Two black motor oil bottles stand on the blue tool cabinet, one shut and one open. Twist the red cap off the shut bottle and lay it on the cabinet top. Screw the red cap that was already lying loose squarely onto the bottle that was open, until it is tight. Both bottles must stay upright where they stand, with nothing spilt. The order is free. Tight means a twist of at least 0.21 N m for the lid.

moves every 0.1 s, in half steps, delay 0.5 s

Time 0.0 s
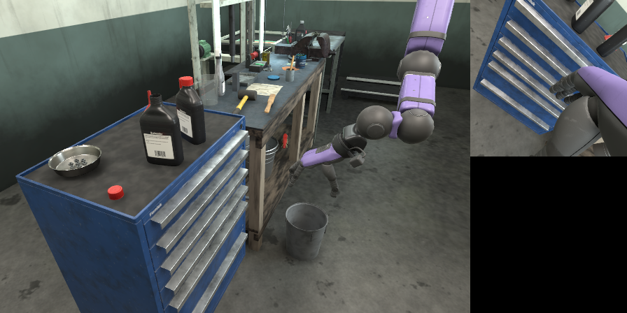C531 R549625414500600500409500541093t515490622i521603619m504605623r487605619l472601598e621558454

hold
Rt500498500i500502499
Rt500491498i500510495m500506497r500503499
Rt499482493i500522486m500513492r500506497l499506496
Rt500478488i500523483m500520487r500519488l499511492
Rt501482487i500517485m500519486r500522483l498517485
Rt499490489i500507491m500511490r500521483l498515484
Rt500495493i500503496m500508492r500509491
Rr500504496
Rl499503495
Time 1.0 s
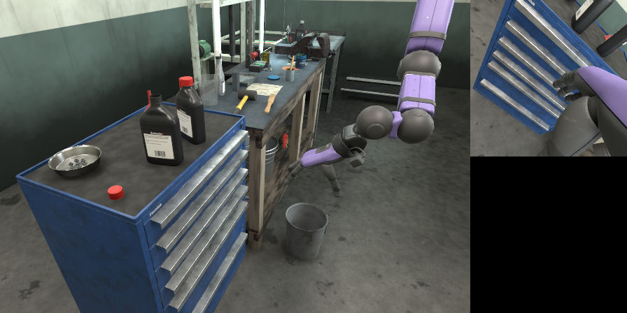C531 R549625414500600500409500541093t514478618i521619611m504614618r487610618l471605597e621558454

B500503500
B500510500
Rl500500501 B500520500
B500530500
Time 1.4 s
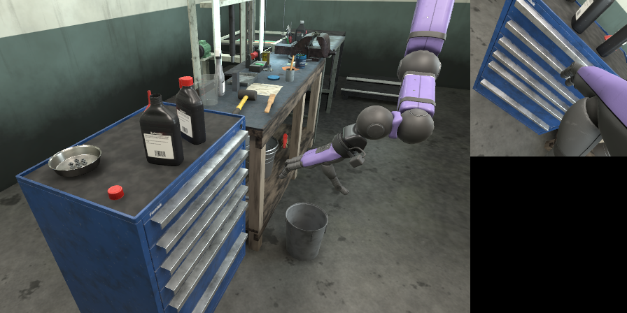C531 R549625414500600500409500541093t514463606i521630599m504630605r487632600l469622580e621558454

Rl500500501 B501539500
Rl500501499 B501548500
B500555499
B500561499
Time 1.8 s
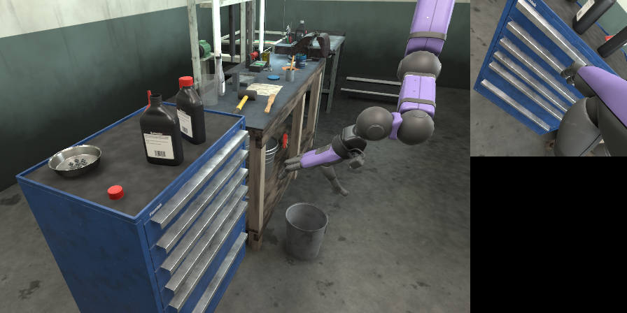C531 R548625412500600500409500541093t515463605i521631599m504632603r487632600l468624576e621558453

B501565500
B501568500
B500570500
B500570499
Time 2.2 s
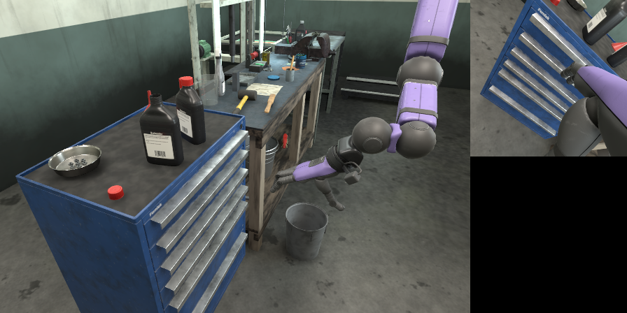C531 R540625396500600500409500541093t515463605i521631599m504632603r487632600l468624577e614558439

B501569500
B501566500
B500562500
B500556499
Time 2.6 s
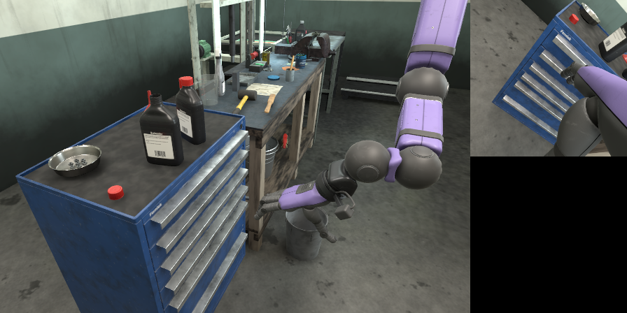C531 R527625367500600500409500541093t515463605i521631599m504632603r487632600l468624576e599558407

B501549499
B500540500
B500532500
B500522500
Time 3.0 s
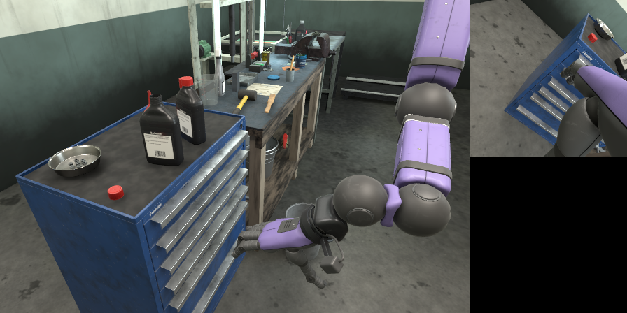C531 R514625341500600500409500541093t515463605i521631599m504632603r487632600l468624576e587558381

B500513500
hold
hold
hold
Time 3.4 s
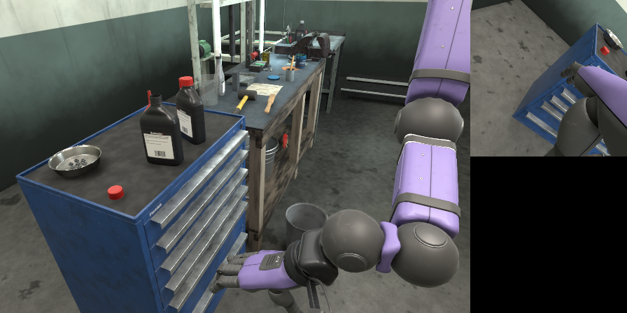C531 R507625326500600500409500541093t515463605i521631599m504632603r487632600l468624576e581558368

hold
hold
R490462493493488505500
R480424491487478511500
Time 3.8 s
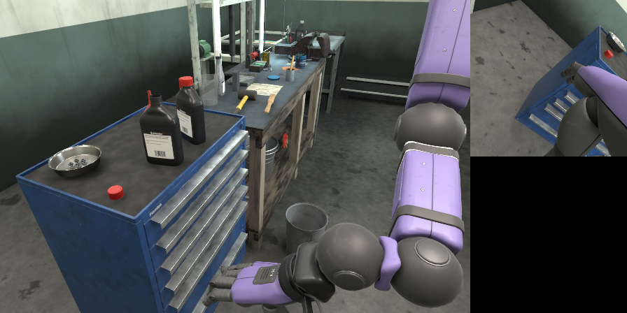C531 R505625322500600500409500541093t515463605i521631599m504632603r487632600l468624576e578558362

R473410517484482516500
R471416550485490519500
R468426580488498518500
R467434598489504517500
R466444609492510514500
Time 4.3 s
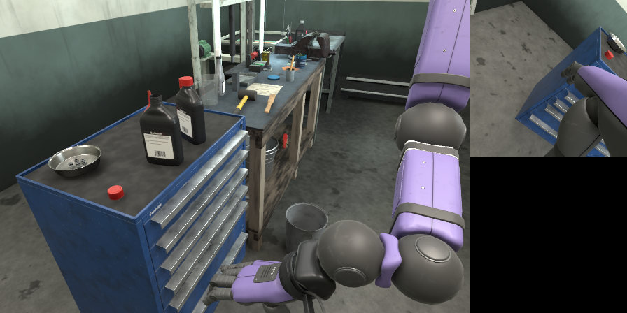C531 R505622321498600498408499538093t515463605i521631599m504632603r487632600l468624576e579559364

R471454616494516511500
R471460616495518509500
R473466620498520508500
R475472621499522506500
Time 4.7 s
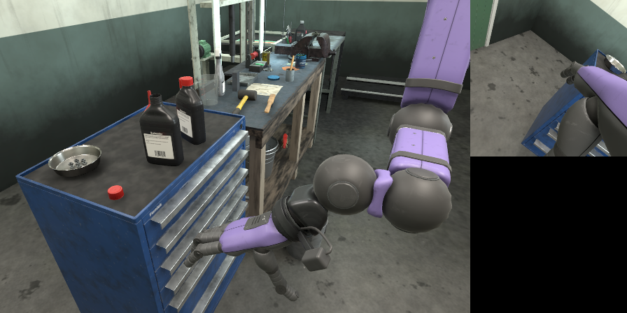C531 R497602332485598486405490531093t515463605i521631599m504632603r487632600l468624576e584565380

R478474620498524504500
R479478623499526502500
R479480623501526503500
R479482623501528503500
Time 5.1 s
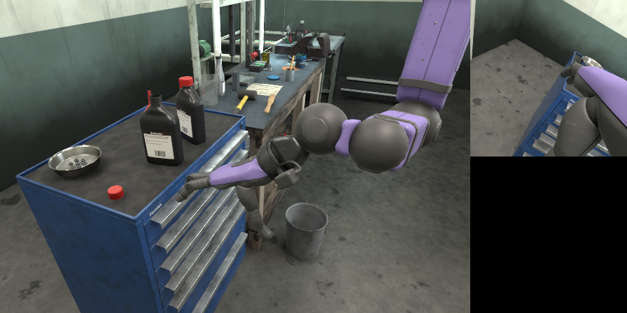C531 R491592357476596484410485542093t515463605i521631599m504632603r487632600l468624576e587567390

R479482623499528502500
R475480621500526500500
R475478621502522501500
R469476620502520501500
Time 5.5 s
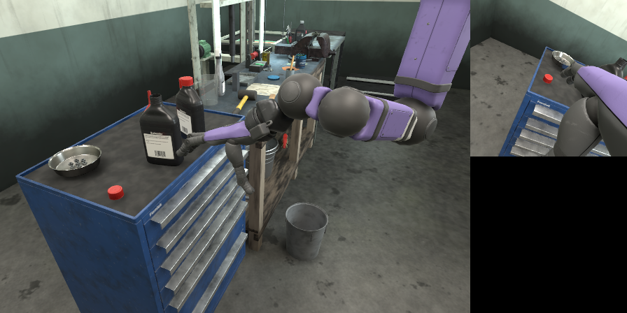C531 R486587379472595487418483555093t515463605i521631599m504632603r487632600l468624576e587567393

R468478621503520499500
R463476619502518496500
R467480619502518496500
R466480621503520495500
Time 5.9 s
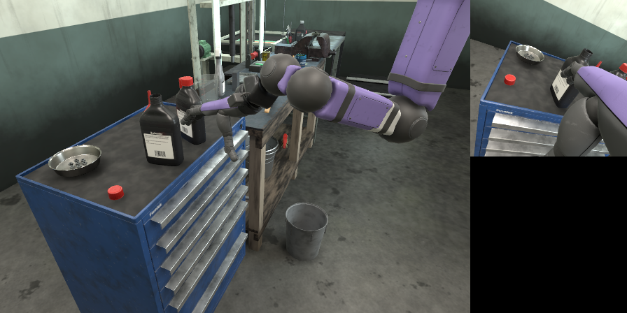C531 R482583406469595492431483570093t515463605i521631599m504632603r487632600l468624576e583567395

R466482621501520494500
R462480620500520491500
R466484621500522488500
R464484620499522486500
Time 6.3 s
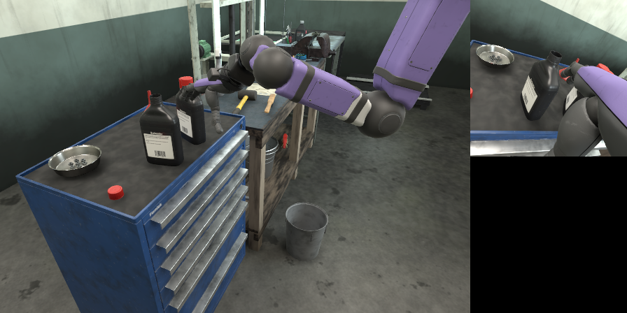C531 R475578431469595497441483579093t515463605i521631599m504632603r487632600l468624576e571565398

R467488619498522483500
R468490608496520482500
R471492596494518481500
R475498584494516481500
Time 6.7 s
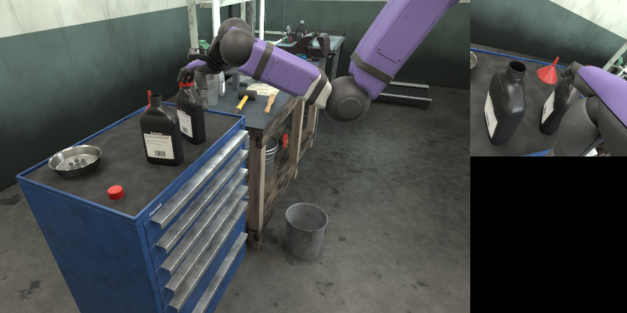C531 R468575457474596501452486586093t515463605i521631599m504632603r487632600l468624576e555558406

R478502574496514482500
R486510556499510486500
R490514540500506491500
R497514519
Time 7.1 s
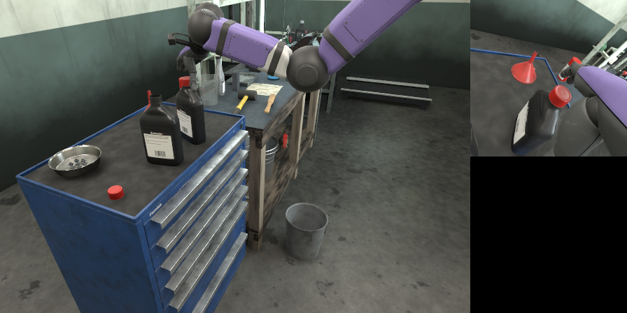C531 R461572484487599502466494594093t515463605i521631599m504632603r487632600l468624576e533540421

hold
hold
hold
R508528493492510498500
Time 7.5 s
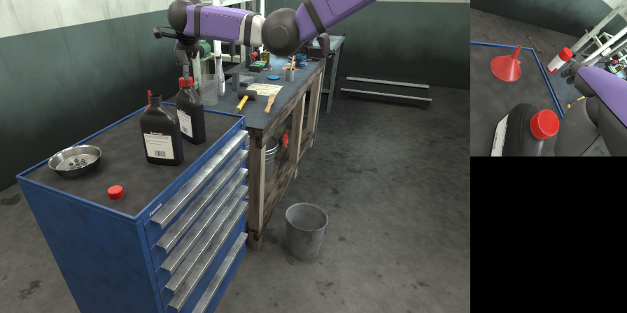C531 R457573498499600499474500596093t515463605i521631599m504632603r487632600l468624576e525528428

R517556486481520497500
R514562487477524497500
R505552491479524497500
R500540496488524498500
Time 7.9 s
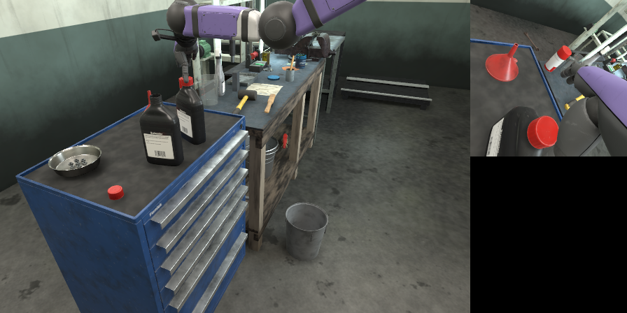C531 R456574500500600500475500597093t515463605i521631599m504632603r487632600l468624576e524526430

R504534497496522500500
R506534497500514500500
R510536494
R511534492
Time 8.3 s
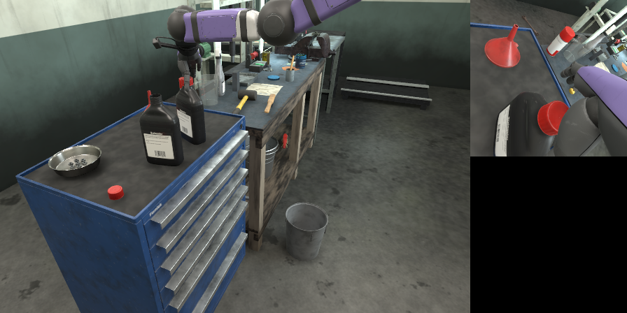C531 R458583498501599489486511598093t515463605i521631599m504632603r487632600l468624576e523524431

R515540490
R518546487
R521548486
hold
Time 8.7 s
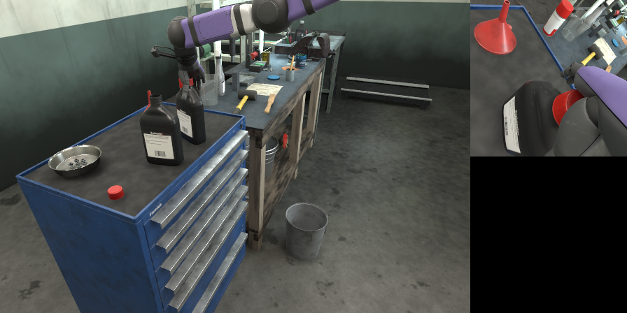C531 R459591497500599483501517599093t515463605i521631599m504632603r487632600l468624576e521518433

R524548486
hold
hold
R524552486
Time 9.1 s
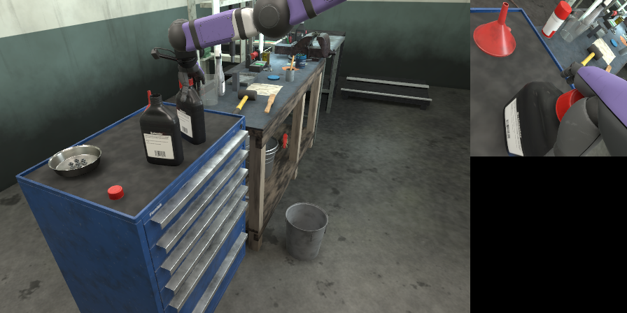C531 R458592497497599485501515599093t515463605i521631599m504632603r487632600l468624576e522521432

R525554484t499500499
R526556482492492493500
R527558483492486493500t498500500
R527558483492478493500
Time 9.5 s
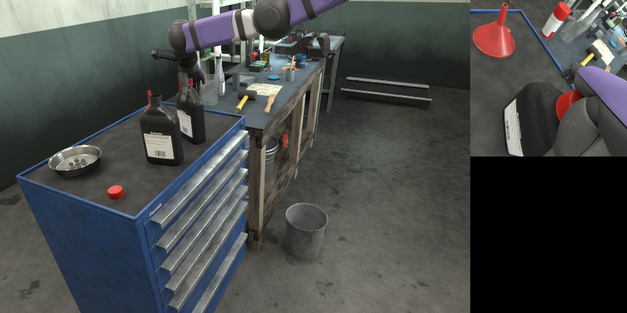C531 R458592497497599486501514599093t516463605i521631599m504632603r487632600l468624576e522521432

R527560483493472492500
R527560483493466492500
R506504494500508500500t496501499
hold
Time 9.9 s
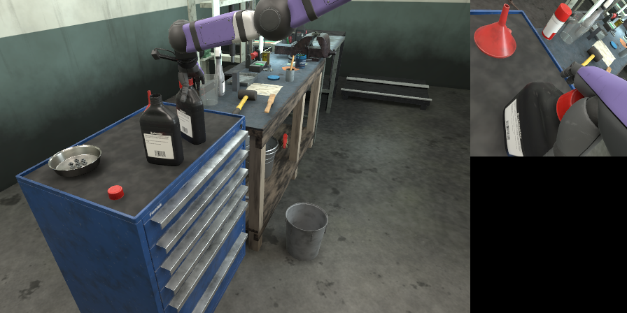C531 R458592497497599486499514599093t516463605i521631599m504632603r487632600l468624576e523522432

hold
Rt501499499
hold
R505508498t503499499
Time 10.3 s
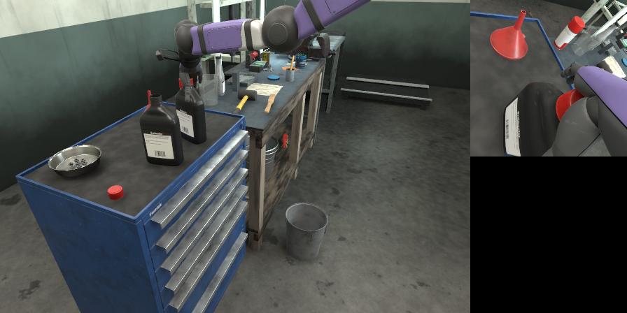C531 R459592498500599486484513598093t517462605i521631599m504632603r487632600l468624576e527529431

R505496498
R504482497
R501480498
Rt501499499
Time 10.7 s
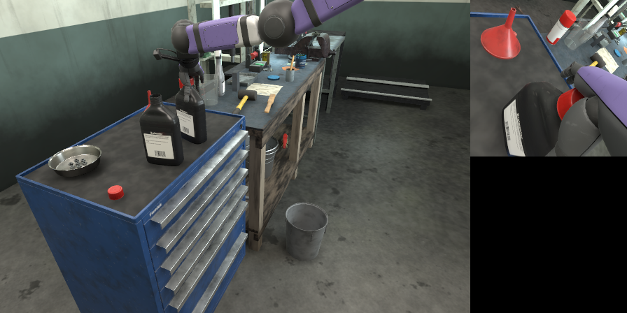C531 R458591497498599487493513599093t513464605i521631599m504632603r487632600l468624576e524525431

hold
hold
hold
R498508504495500497500
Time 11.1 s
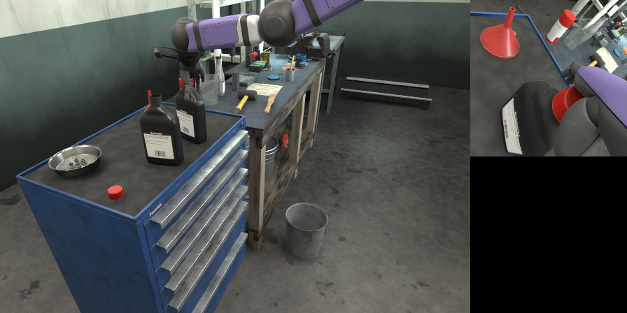C531 R459589497498599486493513599093t514464606i521631599m504632603r487632600l468624576e524525431

R497516505492498493500
R504526502
R510536494498500499500
R514538492
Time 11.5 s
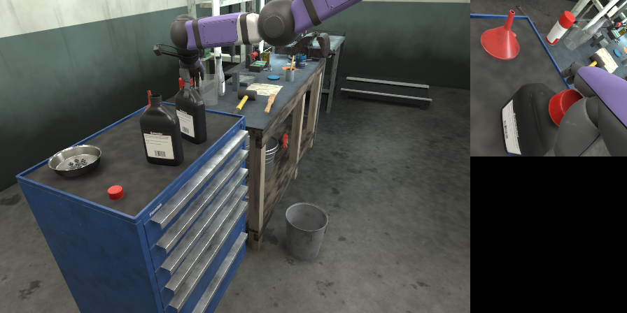C531 R459588497498599486493514599093t515464605i521631599m504632603r487632600l468624576e524525431

R516542491
R520546488
R523550487
hold
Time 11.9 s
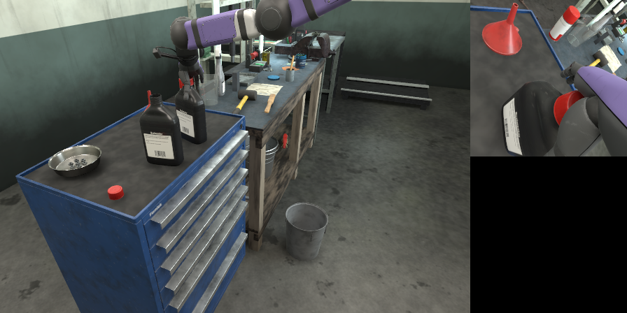C531 R459591497501599483492517598093t515463605i521631599m504632603r487632600l468624576e523522433

R526550487
hold
hold
R526552487
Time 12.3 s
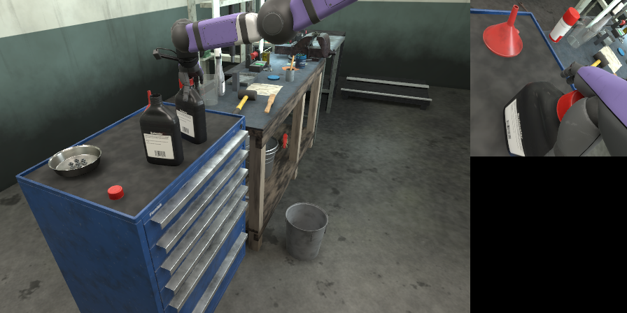C531 R458592497499599484492516598093t515463605i521631599m504632603r487632600l468624576e524524432

R526554485
R526556485494494494500
R528558486494488494500
R528558486496480495500
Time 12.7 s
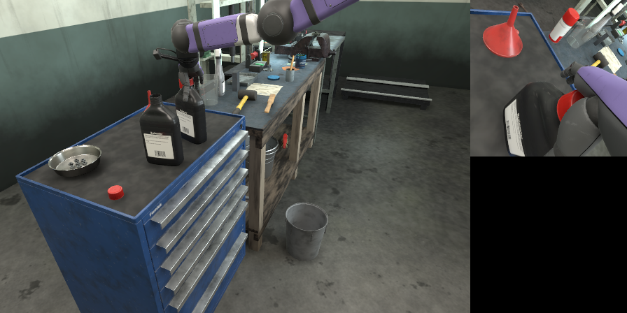C531 R458592497499599484492515599093t515463605i521631599m504632603r487632600l468624576e524524432

R529560484497474494500
R529560484495468493500t497501501
R527560483494464494500
R528560486494464494500t496501501
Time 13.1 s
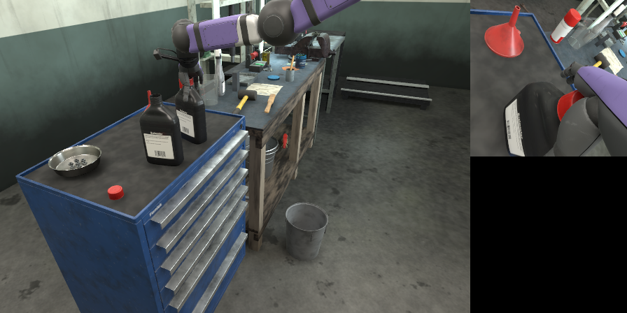C531 R458592497499599484490516598093t516463605i521631599m504632603r487632600l468624576e525525432

R527560483495464493500t496501500
R526560485495464493500t496501500
R526560482494468494500t496501500
R526560482495480493500t496501500
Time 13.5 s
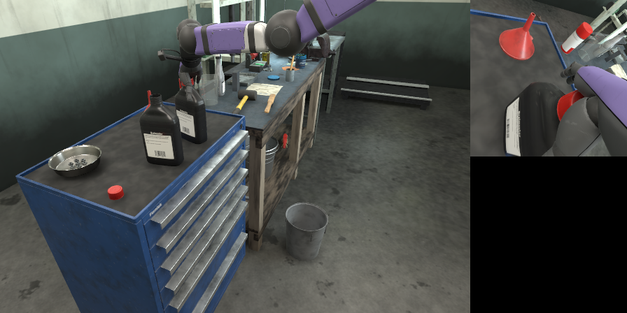C531 R458592497502599485472515595093t517463605i521631599m504632603r487632600l468624576e529531432

R506504497498510499500
hold
R504508497500506500500
hold
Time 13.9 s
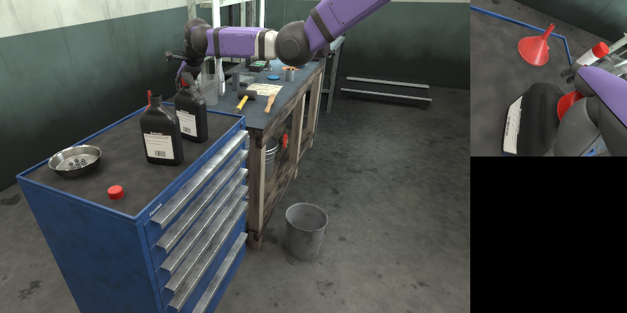C531 R459592498506599487451514586093t516463605i521631599m504632603r487632600l468624576e535537433

Rt501500500
R504506497
R504494497t502500500
R504480497
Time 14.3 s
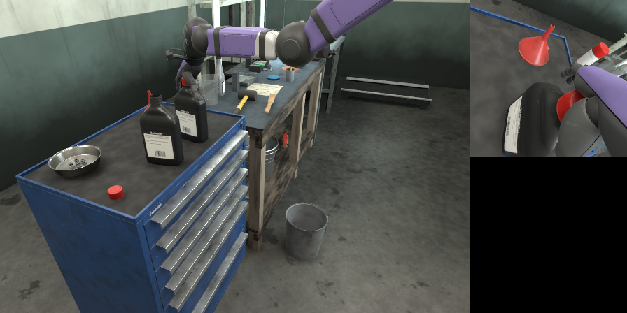C531 R459591498505599487453514587093t512463605i521631599m504632603r487632600l468624576e535537433

R501482498
Rt501500500
R501500498
hold
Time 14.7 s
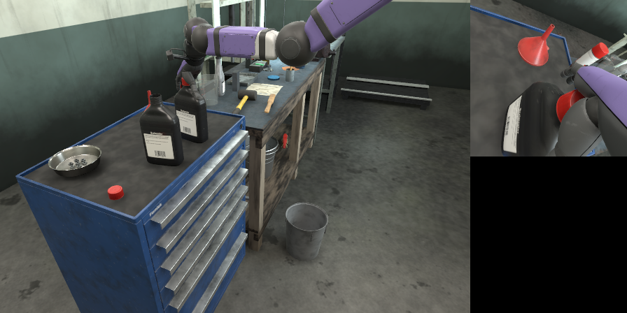C531 R459591497506599487453514587093t513463605i521631599m504632603r487632600l468624576e535537433

hold
R504528500497500496500
R509552500497500494500
R513550498
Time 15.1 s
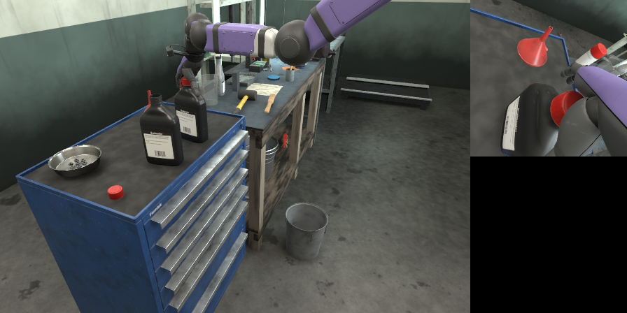C531 R460588497506599486453515587093t514463605i521631599m504632603r487632600l468624576e534536433

R517550489497496496500
R521548486496480495500t501500500
R519544490493462492500t501500500
R516540491491452491500
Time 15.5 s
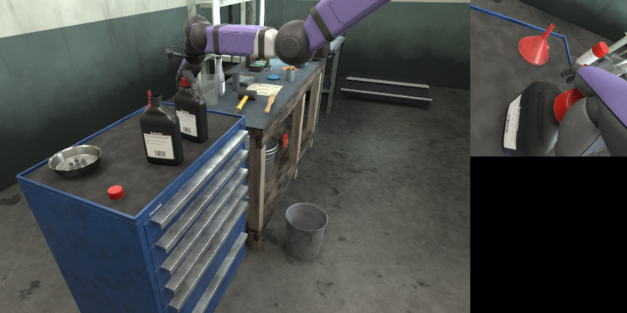C531 R460591497507599486453516587093t514463605i521631599m504632603r487632600l468624576e534536433

R512536491491450491500
R513532489491448491500
R513530489493444492500
R513528489495440493500t499500500
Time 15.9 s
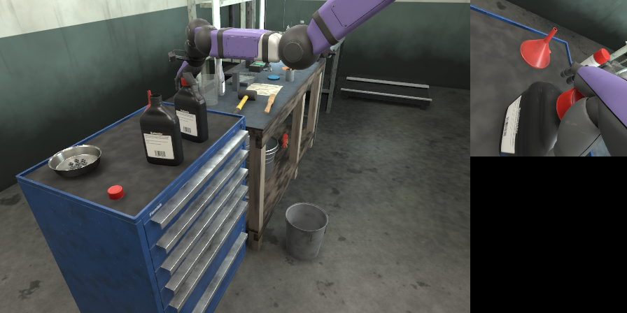C531 R460591498506599490445512583093t515463605i521631599m504632603r487632600l468624576e537539433

R513528489495432493500
R515528490495424493500
R516528491494430494500
R515528490496440495500
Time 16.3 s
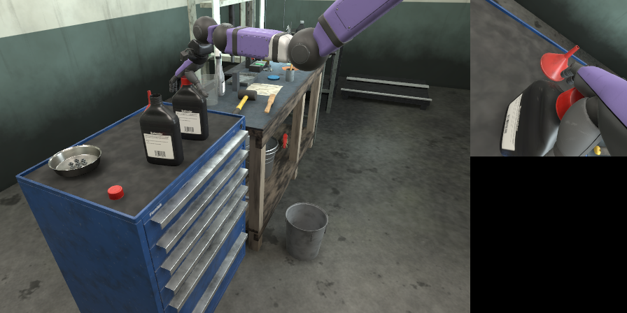C531 R460591499511599492420514558093t516463605i521631599m504632603r487632600l468624576e543541439

R515522490497450494500
R511498492498468495500
R507476495498486495500
R502474501
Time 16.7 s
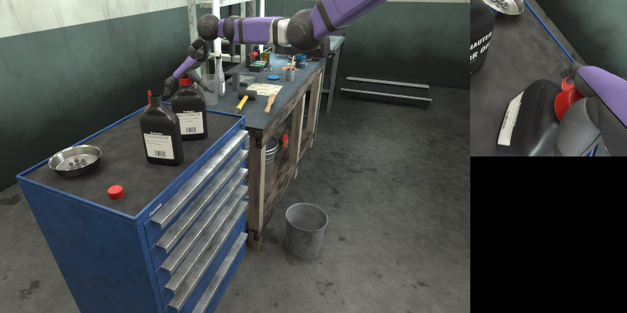C531 R460591500515599500402515513093t515463605i521631599m504632603r487632600l468624576e544532451

hold
hold
hold
R496510498
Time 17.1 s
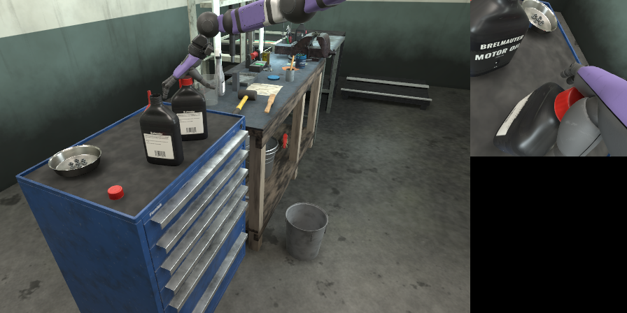C531 R461590499516599503403517485093t515463605i521631599m504632603r487632600l468624576e540517461

R496522498
R500530496
R504530497500504500500
R502522496500520500500
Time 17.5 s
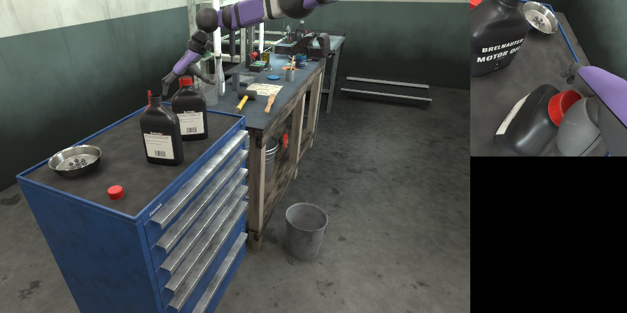C531 R460587500517598503403518484093t515463605i521631599m504632603r487632600l468624576e539514462

R506520494499538497500
R507520490499550497500
R507520492499560497500
R507520492499566497500
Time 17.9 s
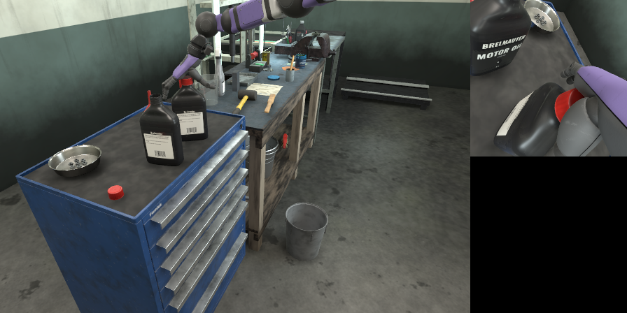C531 R460591499517598503403517484093t515463605i521631599m504632603r487632600l468624576e538514461

R507520492498566495500
R508520493498562495500t501500500
R509520491497558496500
R511520492497558496500
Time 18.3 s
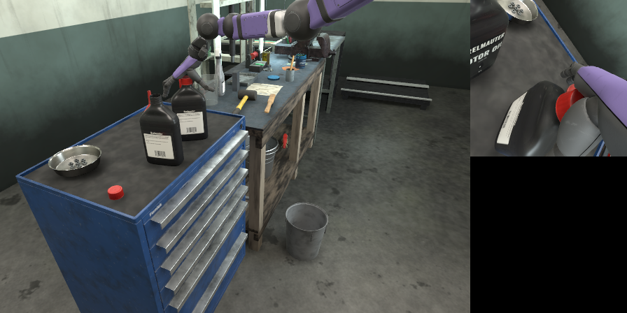C531 R459591499516599499402516512093t515463605i521631599m504632603r487632600l468624576e542526455

R511520492497560496500
R510520490498564495500
R512520491500558496500
R512520491498534495500
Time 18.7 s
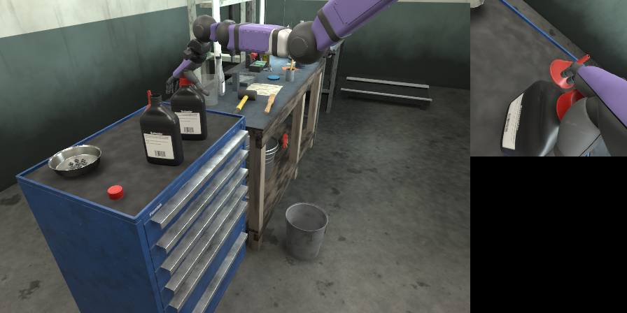C531 R459591499513599491417516554093t515463605i521631599m504632603r487632600l468624576e543538443

R511520492497512496500
hold
hold
R508496493
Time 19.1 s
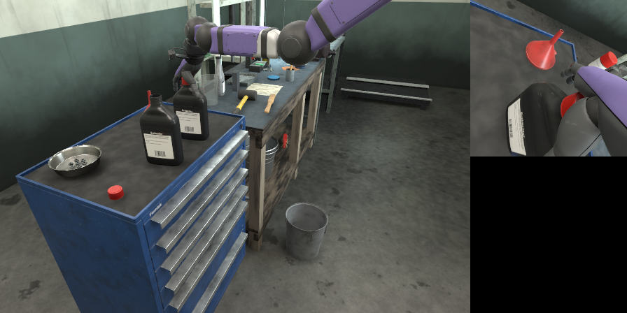C531 R458591498508599486448516584093t515463605i521631599m504632603r487632600l468624576e536537435

R506476494
R499476497
hold
hold
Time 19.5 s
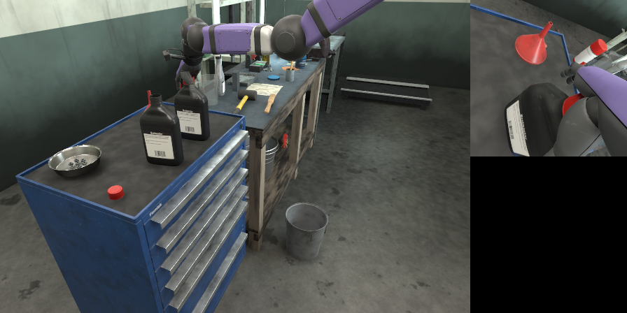C531 R458591498507599486456516588093t515463605i521631599m504632603r487632600l468624576e532533434

hold
R503500506500482500500
R507502513500464500500
R512504516500456500500
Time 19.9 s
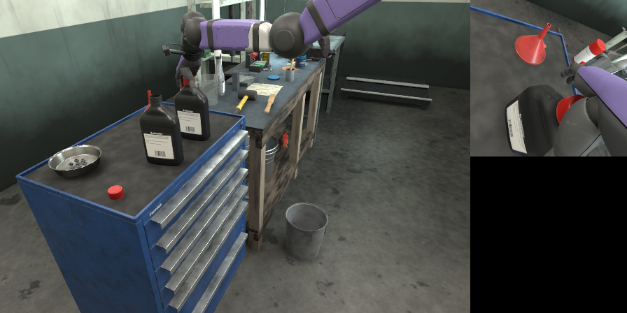C531 R459588498508599485456517588093t515463605i521631599m504632603r487632600l468624576e531532434

R509502512499454502500
R509502509499456502500
R506500506499456502500
R501500503499456502500
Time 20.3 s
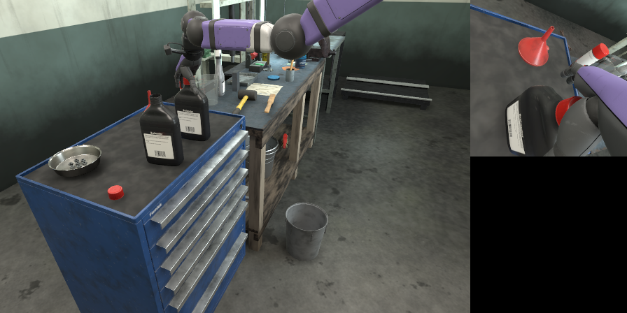C531 R460588499510598486446517582093t515463605i521631599m504632603r487632600l468624576e534534435

R503500504499456502500
R499500502497458501500
R500506500497470501500
R500514500
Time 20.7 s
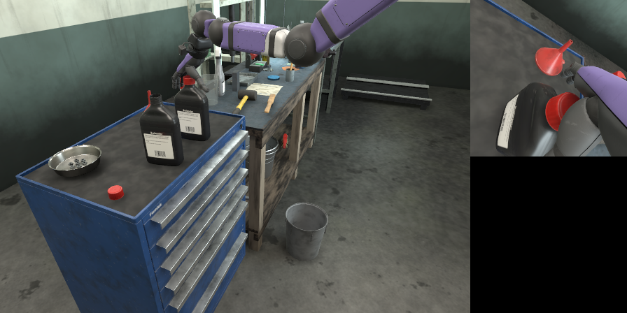C531 R461588501514598490425517564093t515463605i521631599m504632603r487632600l468624576e541538439

R505526496
R506532497500500500500
R506528494500516500500
R507528492498540499500t499500500
